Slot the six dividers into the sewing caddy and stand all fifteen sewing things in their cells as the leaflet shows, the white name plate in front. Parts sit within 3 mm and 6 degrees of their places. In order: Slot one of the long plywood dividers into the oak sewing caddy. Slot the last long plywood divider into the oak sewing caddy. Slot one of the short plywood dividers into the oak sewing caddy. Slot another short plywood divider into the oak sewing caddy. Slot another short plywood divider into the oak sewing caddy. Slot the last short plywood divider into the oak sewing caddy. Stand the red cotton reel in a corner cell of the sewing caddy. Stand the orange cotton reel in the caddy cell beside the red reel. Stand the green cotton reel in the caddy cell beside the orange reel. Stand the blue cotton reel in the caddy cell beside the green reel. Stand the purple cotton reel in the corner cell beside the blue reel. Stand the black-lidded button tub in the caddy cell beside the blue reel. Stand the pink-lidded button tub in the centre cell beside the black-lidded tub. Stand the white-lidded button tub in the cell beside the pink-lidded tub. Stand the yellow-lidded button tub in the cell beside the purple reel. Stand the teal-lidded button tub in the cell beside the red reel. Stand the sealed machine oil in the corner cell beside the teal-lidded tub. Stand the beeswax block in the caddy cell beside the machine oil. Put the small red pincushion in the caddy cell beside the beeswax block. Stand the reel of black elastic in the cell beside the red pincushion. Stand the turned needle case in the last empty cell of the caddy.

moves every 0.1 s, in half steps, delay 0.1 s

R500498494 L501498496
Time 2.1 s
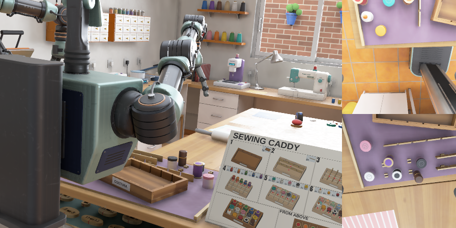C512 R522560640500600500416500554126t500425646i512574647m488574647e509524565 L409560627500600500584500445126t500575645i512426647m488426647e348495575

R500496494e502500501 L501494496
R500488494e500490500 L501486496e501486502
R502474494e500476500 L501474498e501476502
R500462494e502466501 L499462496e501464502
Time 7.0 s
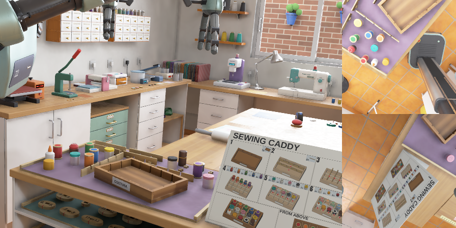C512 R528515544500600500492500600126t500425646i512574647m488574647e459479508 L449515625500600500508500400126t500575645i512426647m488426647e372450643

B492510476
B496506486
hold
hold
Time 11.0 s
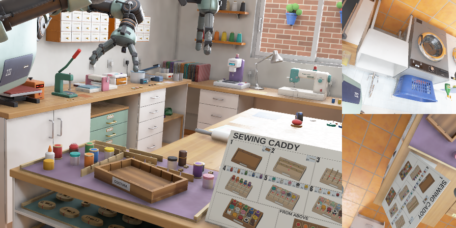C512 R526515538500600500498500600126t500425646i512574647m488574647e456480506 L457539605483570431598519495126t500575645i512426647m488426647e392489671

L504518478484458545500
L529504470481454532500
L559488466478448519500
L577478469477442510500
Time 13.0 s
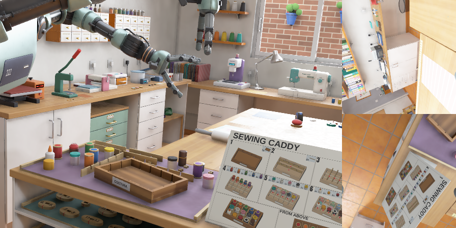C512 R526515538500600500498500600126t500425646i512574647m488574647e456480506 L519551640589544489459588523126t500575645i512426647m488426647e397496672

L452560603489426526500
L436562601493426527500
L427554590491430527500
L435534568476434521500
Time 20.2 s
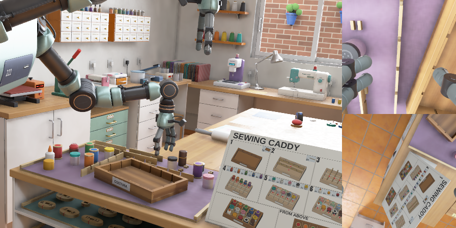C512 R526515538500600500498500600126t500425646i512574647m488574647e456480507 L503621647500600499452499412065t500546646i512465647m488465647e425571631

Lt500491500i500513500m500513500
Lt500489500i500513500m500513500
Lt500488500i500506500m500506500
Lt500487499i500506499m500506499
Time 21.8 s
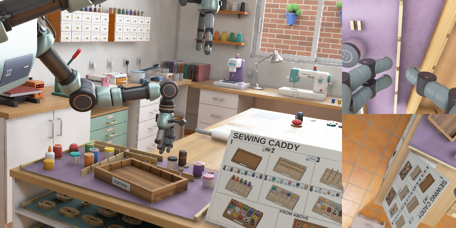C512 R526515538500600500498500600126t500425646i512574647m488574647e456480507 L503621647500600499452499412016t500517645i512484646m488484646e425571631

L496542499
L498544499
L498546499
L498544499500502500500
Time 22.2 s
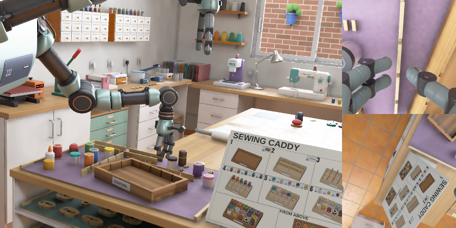C512 R526515538500600500498500600126t500425646i512574647m488574647e456480507 L503628647499600499452499412016t500517645i512484646m488484646e425572629

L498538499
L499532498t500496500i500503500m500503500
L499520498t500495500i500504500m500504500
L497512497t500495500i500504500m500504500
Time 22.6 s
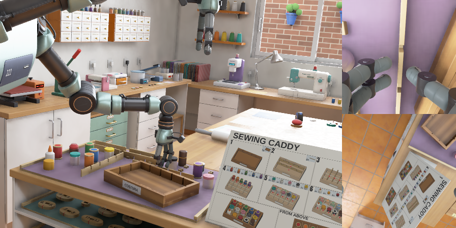C512 R526515538500600500498500600126t500425646i512574647m488574647e456480507 L503637647499600499451499413016t500517645i512484646m488484646e426572627

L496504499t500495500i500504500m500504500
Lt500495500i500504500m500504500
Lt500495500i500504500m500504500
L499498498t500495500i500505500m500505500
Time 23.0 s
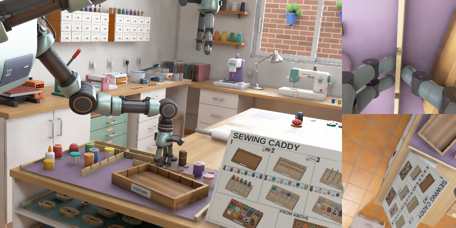C512 R526515538500600500498500600126t500425646i512574647m488574647e456480507 L503639647499600499451499413005t500510646i512489646m488489646e426572627

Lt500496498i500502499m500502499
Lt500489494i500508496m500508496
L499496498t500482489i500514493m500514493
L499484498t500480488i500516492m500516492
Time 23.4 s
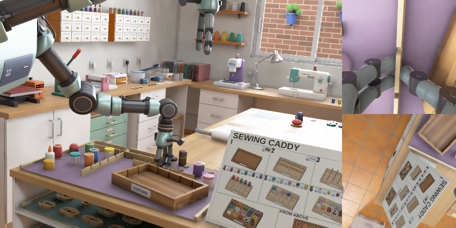C512 R526515538500600500498500600126t500425646i512574647m488574647e456480507 L503639647499600499451499413000t500508645i512490646m488490646e426572627

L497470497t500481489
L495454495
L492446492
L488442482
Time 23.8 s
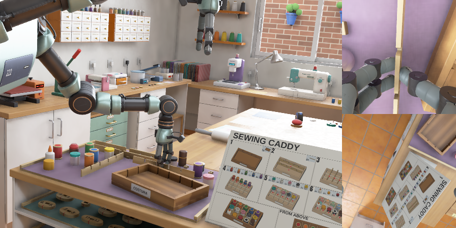C512 R526515538500600500498500600126t500425646i512574647m488574647e456480507 L503633646499600499451499413000t500507645i512491646m488491646e425572628

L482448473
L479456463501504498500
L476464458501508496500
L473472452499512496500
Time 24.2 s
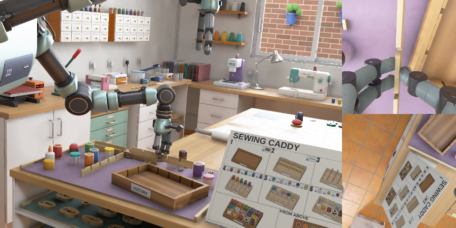C512 R526515538500600500498500600126t500425646i512574647m488574647e456480507 L500624642500600500451500413000t500507645i512491646m488491646e421574629

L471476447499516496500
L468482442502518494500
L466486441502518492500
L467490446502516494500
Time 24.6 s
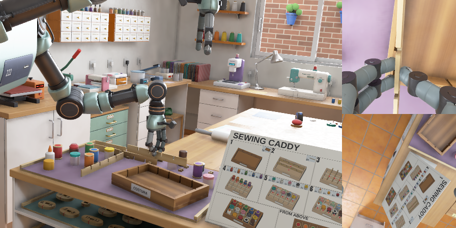C512 R526515538500600500498500600126t500425646i512574647m488574647e456480507 L494619630505600500441503420000t500507645i512491646m488491646e412580626

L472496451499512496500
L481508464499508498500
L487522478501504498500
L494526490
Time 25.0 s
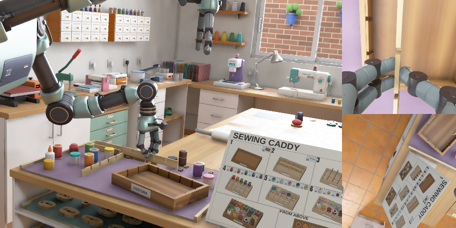C512 R526515538500600500498500600126t500425646i512574647m488574647e456480507 L489620622508600500434505425000t500507645i512491646m488491646e407583622

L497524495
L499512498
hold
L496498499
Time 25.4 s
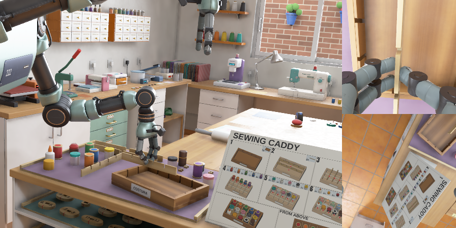C512 R526515538500600500498500600126t500425646i512574647m488574647e456480507 L489624621508600500434505425000t500507645i512491646m488491646e406584620

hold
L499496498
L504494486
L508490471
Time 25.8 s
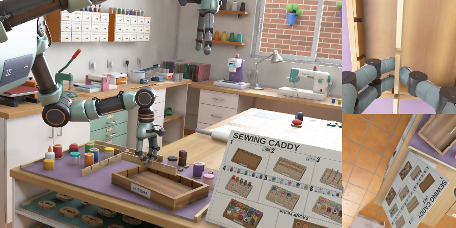C512 R526515538500600500498500600126t500425646i512574647m488574647e456480507 L489624621508600500434506425000t500507645i512491646m488491646e406584621

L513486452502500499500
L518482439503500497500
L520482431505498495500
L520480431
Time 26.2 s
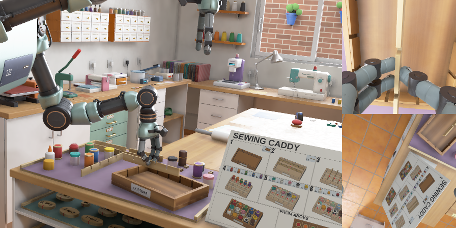C512 R526515538500600500498500600126t500425646i512574647m488574647e456480507 L492623613509600501434507425000t500507645i512491646m488491646e409586612

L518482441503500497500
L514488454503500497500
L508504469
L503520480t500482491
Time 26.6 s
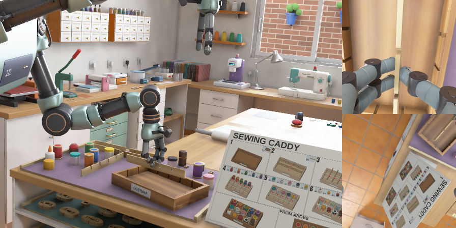C512 R526515538500600500498500600126t500425646i512574647m488574647e456480507 L496620601512599504435510425000t500507645i512491646m488491646e413587597

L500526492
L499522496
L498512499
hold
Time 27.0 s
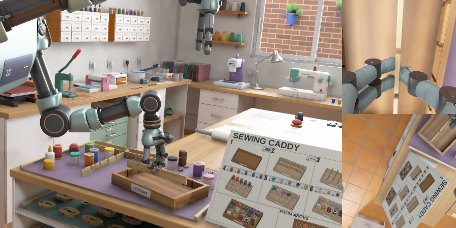C512 R526515538500600500498500600126t500425646i512574647m488574647e456480507 L497625599512599504435511425000t500507645i512491646m488491646e412587594

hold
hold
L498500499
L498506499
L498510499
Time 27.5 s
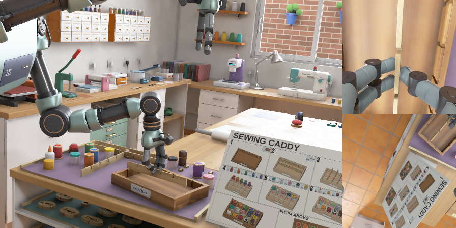C512 R526515538500600500498500600126t500425646i512574647m488574647e456480507 L497625599512599504435511425000t500507645i512491646m488491646e412587594

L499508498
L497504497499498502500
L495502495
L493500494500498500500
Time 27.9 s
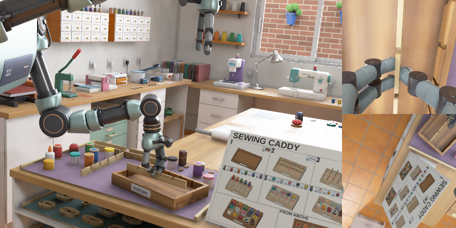C512 R526515538500600500498500600126t500425646i512574647m488574647e456480507 L496627599511599504436510424000t500507645i512491646m488491646e412587594

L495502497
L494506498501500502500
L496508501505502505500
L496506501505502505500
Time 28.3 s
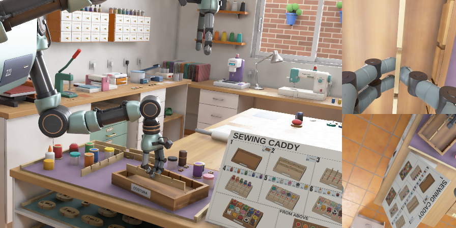C512 R526515538500600500498500600126t500425646i512574647m488574647e456480507 L496628598510599505436510424000t500507645i512491646m488491646e412587594

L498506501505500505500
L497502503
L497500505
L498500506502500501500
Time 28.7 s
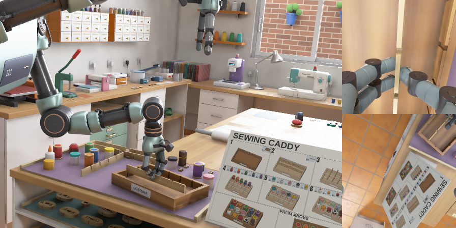C512 R526515538500600500498500600126t500425646i512574647m488574647e456480507 L496629598507599507435510424000t500507645i512491646m488491646e413587593

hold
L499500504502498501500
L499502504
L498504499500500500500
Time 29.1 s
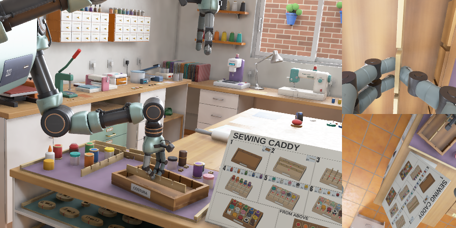C512 R526515538500600500498500600126t500425646i512574647m488574647e456480507 L497630599507599508436510424000t500507645i512491646m488491646e414586593

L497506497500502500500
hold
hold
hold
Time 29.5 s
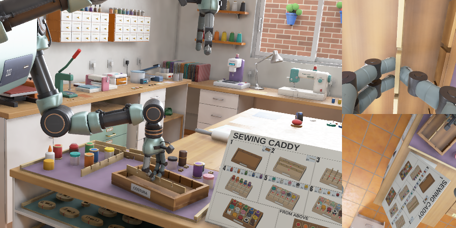C512 R526515538500600500498500600126t500425646i512574647m488574647e456480507 L497631599507599508435510425000t500507645i512491646m488491646e414586592

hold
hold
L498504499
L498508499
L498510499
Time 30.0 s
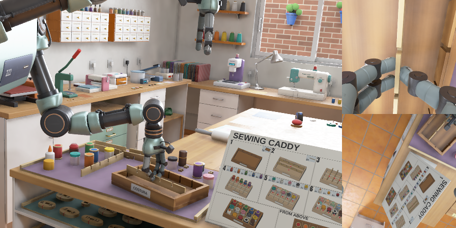C512 R526515538500600500498500600126t500425646i512574647m488574647e456480507 L496631598507599508435510425000t500507645i512491646m488491646e414586592

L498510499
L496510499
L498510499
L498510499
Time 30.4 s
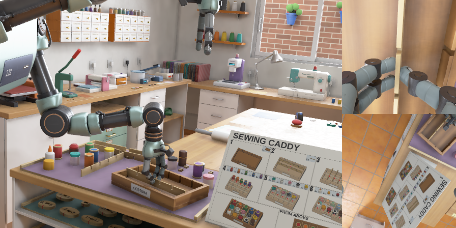C512 R526515538500600500498500600126t500425646i512574647m488574647e456480507 L496634598507599508435510425000t500507645i512491646m488491646e413587592

L498508499t500489495i500509496m500510496
Lt500498499i500502499m500502499
Lt500501500i500499500m500499500
Lt500502500i500498500m500498500
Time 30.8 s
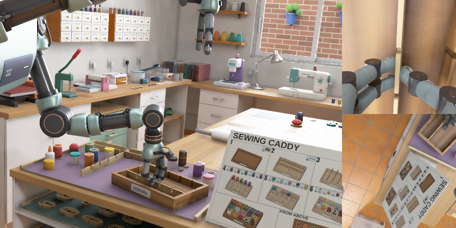C512 R526515538500600500498500600126t500425646i512574647m488574647e456480507 L496636598507599508435510425003t500509645i512489646m488489646e413587592

L498500499t500503500i500497500m500497500
Lt500507500i500494500m500494500
Lt500508500i500494500m500494500
Lt500506500i500497500m500497500
hold
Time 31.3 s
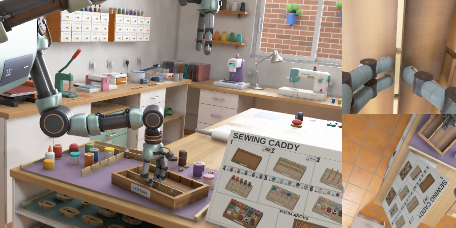C512 R526515538500600500498500600126t500425646i512574647m488574647e456480507 L496636599507599508435510425013t500515645i512485646m488485646e413587592

hold
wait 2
L499480498
L496462499i500499500m500499500
L490450508
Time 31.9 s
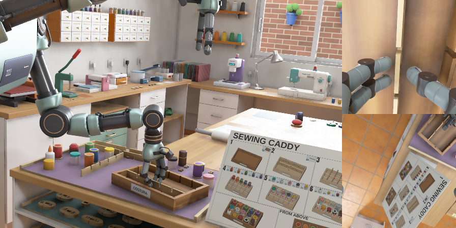C512 R526515538500600500498500600126t500425646i512574647m488574647e456480507 L496634598507599508435510425017t500518645i512484646m488484646e413587592

L478454521501502502500
L460464541501512504500
L445476558500522506500
L443488559500532506500
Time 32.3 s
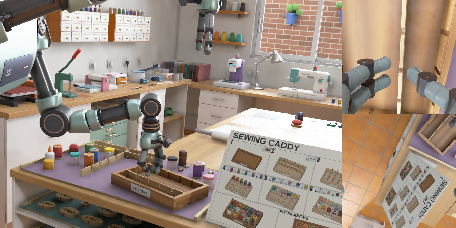C512 R526515538500600500498500600126t500425646i512574647m488574647e456480507 L493626603506599508433510427018t500518645i512483646m488483646e411587596

L449496553502536509500
L455500544502538509500
L458502541501540511500
L460502541499540510500
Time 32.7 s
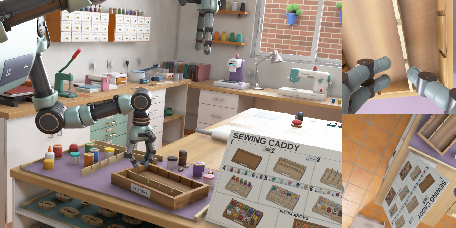C512 R526515538500600500498500600126t500425646i512574647m488574647e456480507 L482625614503600508417507445018t500518645i512483646m488483646e403588610

L460502541500538508500
L458502541500536508500
L458502543500538508500
L458502543498538508500
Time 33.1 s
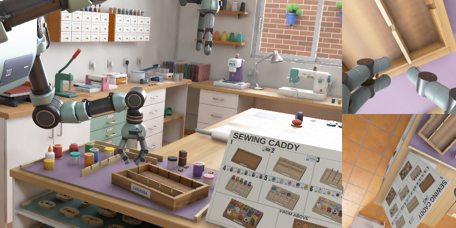C512 R526515538500600500498500600126t500425646i512574647m488574647e456480507 L474626623498600508405501470018t500518645i512483646m488483646e397586621

L458502543497540510500
L458502541497538510500
L460502541497538510500
L458502543498538508500
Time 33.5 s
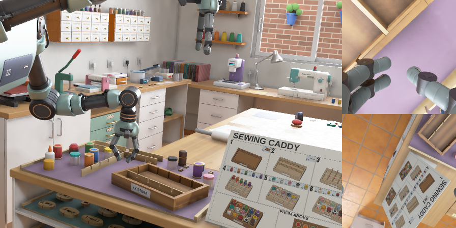C512 R526515538500600500498500600126t500425646i512574647m488574647e456480507 L464627633494600507400493501018t500518645i512483646m488483646e389579637

L458502541496538507500
L458502543496538509500
L458504543496536509500
L457506545496532507500
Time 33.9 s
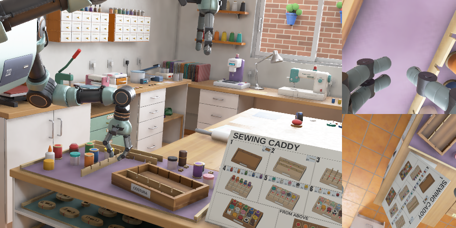C512 R526515538500600500498500600126t500425646i512574647m488574647e456480506 L456628642489599507405488528018t500518645i512483646m488483646e382569649

L455508544497528505500
L458510541497518503500
L464510536499510502500
L472512526
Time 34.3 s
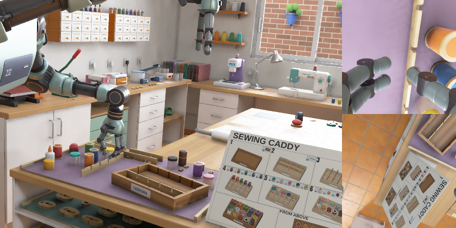C512 R526515538500600500498500600126t500425646i512574647m488574647e456480506 L448630651487599507411485544018t500518645i512483646m488483646e377557659

L482514514
L490510506
hold
hold
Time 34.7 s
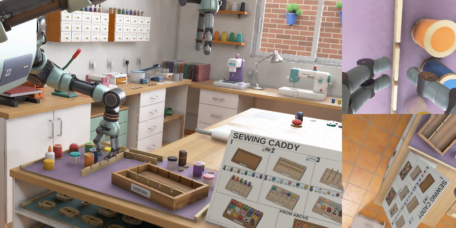C512 R526515538500600500498500600126t500425646i512574647m488574647e456480506 L445633654487599507412485545018t500518645i512483646m488483646e376555660

hold
L497508497
L497518497t500499500i500502500m500502500
L497524497t500497499
L499522498500500500500t500497500
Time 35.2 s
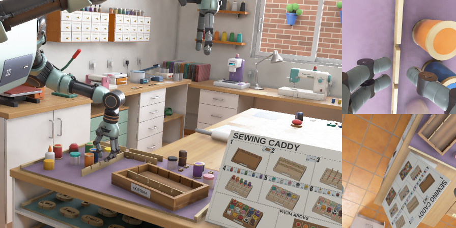C512 R526515538500600500498500600126t500425646i512574647m488574647e456480506 L445636654487599507412485545017t500517645i512484646m488484646e375559657

L499516498t500496500i500504500m500504500
L499510498t500496501
L499504498t500496500i500504500m500504500
Lt500495500i500504500m500504500
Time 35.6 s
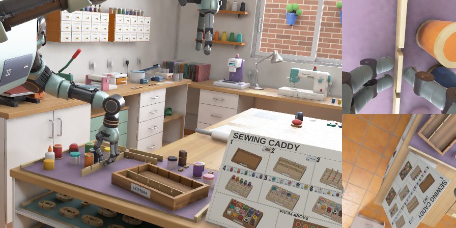C512 R526515538500600500498500600126t500425646i512574647m488574647e456480506 L445639653487599507412485545010t500513645i512487646m488487646e375562655

Lt500495500i500504501m500504501
Lt500495500i500504500m500504500
Lt500499500i500501500m500501500
Lt500492496i500506497m500506497
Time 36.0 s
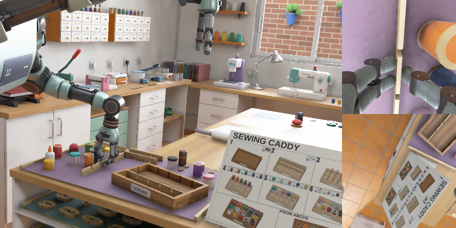C512 R526515538500600500498500600126t500425646i512574647m488574647e456480506 L445639653487599507412485545002t500509646i512490647m488490647e375562655

L496496499t500484491i500512494m500512494
L498488499t500480488i500516492m500516492
L498476499
L497464497t500481490m500516493
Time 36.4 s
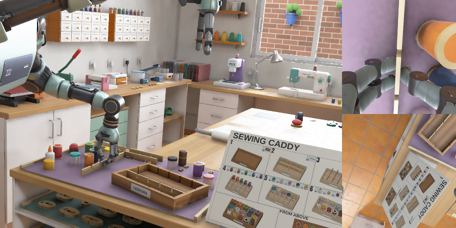C512 R526515538500600500498500600126t500425646i512574647m488574647e456480506 L445639654487599507412485545000t500507645i512491646m488491646e375561656

L499454498i500516493
L506448491
L516446486
L529452475501494498500
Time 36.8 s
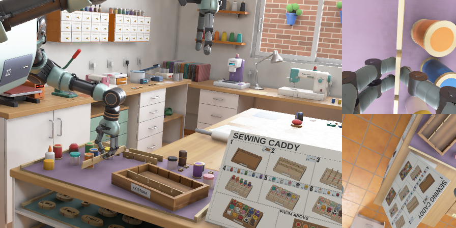C512 R526515538500600500498500600126t500425646i512574647m488574647e456480506 L446629653487599507412485545000t500507645i512491646m488491646e377553662

L542462466501486496500
L550474461501476496500
L552480460502468494500
L550484459502464492500
